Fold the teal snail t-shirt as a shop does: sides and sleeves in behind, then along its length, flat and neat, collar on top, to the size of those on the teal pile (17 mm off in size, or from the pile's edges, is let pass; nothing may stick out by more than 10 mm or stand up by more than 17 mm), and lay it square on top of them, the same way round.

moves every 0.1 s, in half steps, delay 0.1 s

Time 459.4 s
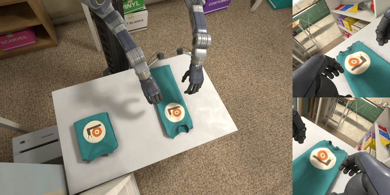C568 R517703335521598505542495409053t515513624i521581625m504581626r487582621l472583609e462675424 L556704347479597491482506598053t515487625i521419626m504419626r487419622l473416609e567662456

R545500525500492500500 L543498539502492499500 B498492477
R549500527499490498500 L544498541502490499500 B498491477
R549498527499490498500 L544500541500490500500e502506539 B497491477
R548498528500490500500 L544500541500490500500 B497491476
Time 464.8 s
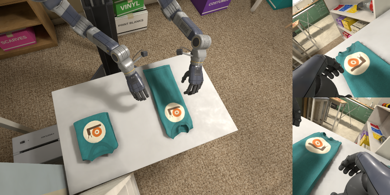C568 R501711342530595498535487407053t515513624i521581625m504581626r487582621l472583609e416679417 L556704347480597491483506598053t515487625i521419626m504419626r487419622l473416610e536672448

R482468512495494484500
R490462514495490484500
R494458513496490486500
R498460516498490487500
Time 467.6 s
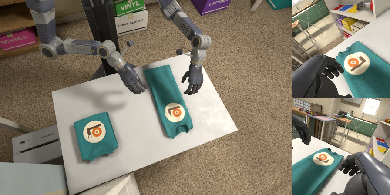C568 R498699346546589497545474415053t515513624i521581625m504581626r487582621l472583609e387680385 L556704347480597491483506598053t515487625i521419626m504419626r487419622l473416609e536672448

R499530469497504514500e517496472
R502528467497504514500e522496471
R507524467499504513500e526494471
R512518468501504512500e532494472
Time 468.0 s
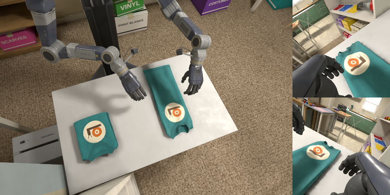C568 R498706339536593495546478414053t515513624i521581625m504581626r487582621l472583609e390679379 L556704347480597491483506598053t515487625i521419626m504419626r487419622l473416610e536672448

R518512469499506510500e537494473
R524510475501506509500e542492477
R527506480503504508500e544492480
R531502489503504505500e546494486
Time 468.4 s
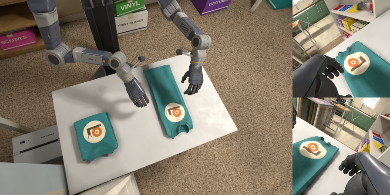C568 R502709332528596495544483412053t515513624i521581625m504581626r487582621l472583609e399678373 L556704347480597491483506598053t515487625i521419626m504419626r487419622l473416609e536672448

R533500495505504504500e547494491
R534498501505502504500e544492495
R532498508507502503500e542494498
R529498512507502503500e539494501
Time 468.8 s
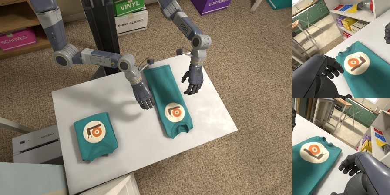C568 R510710331524597498542488410053t515513624i521581625m504581626r487582621l472583609e409676371 L556704347480597491483506598053t515487625i521419626m504419626r487419622l473416609e536672448

R526500514506502501500e534494504
R523500513506500501500e527494504
R518500512504500499500e521496503
R509498511504500499500e514498503
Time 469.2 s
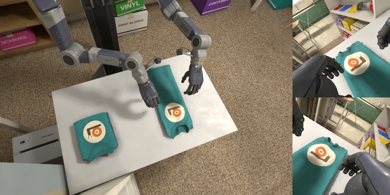C568 R516710333522598503542493409053t515513624i521581625m504581626r487582621l472583609e417675371 L556704347480597491483506598053t515487625i521419626m504419626r487419622l473416609e536672448

R503498505
R499498503
hold
hold
R498502501 L497502502
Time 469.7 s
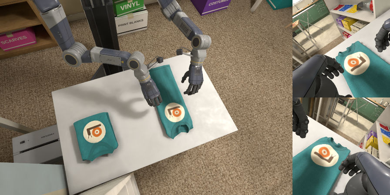C568 R518710335522597505542495409053t515513624i521581625m504581626r487582621l472583609e419675372 L556704347480597491483506598053t515487625i521419626m504419626r487419622l473416609e536672448

R501506502 L496508501
R502508503 L493514500
R504510502 L493516500
R504512502 L493518500
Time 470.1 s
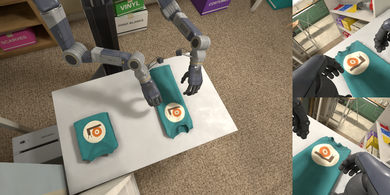C568 R519712335522597505542495409053t515513624i521581625m504581626r487582621l472583609e419675372 L555706347479597491483506598053t515487625i521419626m504419626r487419622l473416609e535672448

R502514503 L491522501500498500500
R502516503 L490524499
R502520503498502501500 L492526498
R502518503 L493526500
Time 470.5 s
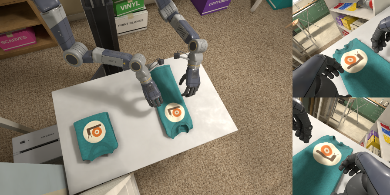C568 R520715335522597505542495409053t515513624i521581625m504581626r487582621l472583609e420675372 L554711346479597491482506598053t515487625i521419626m504419626r487419622l473416609e532674448

R501518502 L493526500
R499518503 L494526502
R499520503 L494528502
R499518503 L496526501
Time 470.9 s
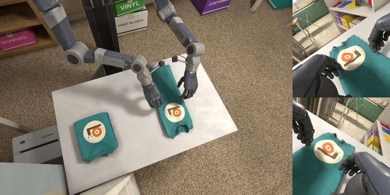C568 R521720336521598504541495409053t515513624i521581625m504581626r487582621l472583609e420675373 L553717346479597491482505598053t515487625i521419626m504419626r487419622l473416609e529675447

R498516501 L496522501
R498514501 L496520501
R498512501 L496518501e504498499
R498510501 L497514499
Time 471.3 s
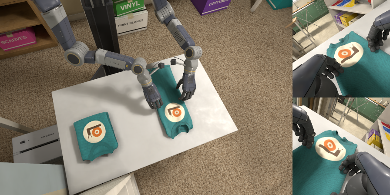C568 R521724336521598504541495409053t515513624i521581625m504581626r487582621l472583609e421675373 L553723346479597491482505598053t515487625i521419626m504419626r487419622l473416609e527676447

R498508501 L499510503
L498504501
hold
hold
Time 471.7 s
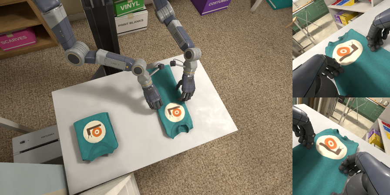C568 R521726336521598504541495409053t515513624i521581625m504581626r487582621l472583609e421675373 L553726346479597491482505598053t515487625i521419626m504419626r487419622l473416609e528676447

hold
hold
L497498502
L494498502
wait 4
R498500501
R498504501 L497502499
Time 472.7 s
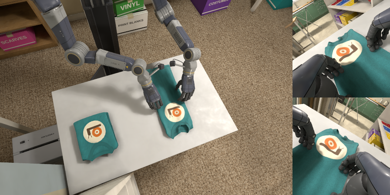C568 R521726336521598504541495409053t515513624i521581625m504581626r487582621l472583609e421675373 L552726346480597491482506598053t515487625i521419626m504419626r487419622l473416609e527676447

R498506501
R497506502 L498502501
R497506502 L499502503
R497508499 L497502502
